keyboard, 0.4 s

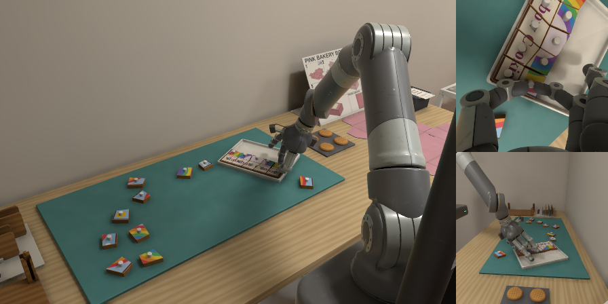R 184 766 1220, -34 92 21, 8 -19 98, 6, tips 0 -17 158, 30 96 176, 0 12 160, -30 105 172. Base. Camera 806, 0 51 86, 100 0 0

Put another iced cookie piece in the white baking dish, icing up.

> a9 r32 s8 k1 q2 z15 thumb 0 -5 0 index 0 18 -11 middle 0 7 0 ring 0 8 -6
